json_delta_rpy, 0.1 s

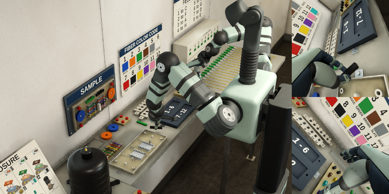R 428 -290 178, 0 1 -100, 100 0 0, 81, tips 13 -10 103, 18 89 104, 3 90 105, -11 90 102. L 461 27 51, 10 -5 -99, -56 82 -9, 1, tips 12 -28 104, 14 -48 106, 6 -37 55, -8 -34 50. Base. Camera -364 1410 1194, 46 -72 -52, -85 -52 -2

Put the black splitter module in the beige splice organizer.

{"right": {"position": {"x": 0.3, "y": 0.0, "z": -0.1}}, "left": {"position": {"x": 5.0, "y": 14.9, "z": 0.0}, "rotation": {"roll": -0.6, "pitch": -1.4, "yaw": 7.8}, "grip": 0.01, "middle": {"middle_x": 0.0, "middle_y": -0.1, "middle_z": -1.2}, "ring": {"ring_x": 0.0, "ring_y": -1.0, "ring_z": -1.6}}}
